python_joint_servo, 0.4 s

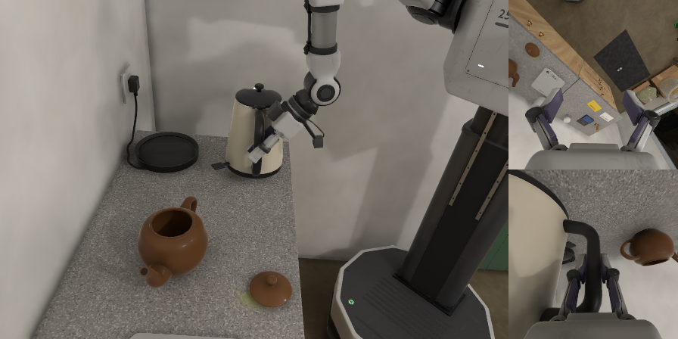R joints 120 10 126 29 46 6, 523 -367 943, 50 -36 -79, 67 74 9, 22. L joints 134 0 54 0 -80 0, 680 246 1267, 0 0 -100, 0 100 0, 96. Torso joints 758. Camera 1092 173 1477, -58 -55 -60, -72 69 7
right.servo_j([2.099, 0.178, 2.194, 0.508, 0.801, 0.099])
right.gripper.move(0.022)
left.servo_j([2.343, 0.000, 0.938, 0.000, -1.402, -0.001])
left.gripper.move(0.096)
torso.move(0.758)

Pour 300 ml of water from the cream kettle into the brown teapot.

right.servo_j([2.152, 0.156, 2.213, 0.584, 0.772, 0.030])
right.gripper.move(0.000)
left.servo_j([2.344, 0.002, 0.942, 0.000, -1.398, -0.002])
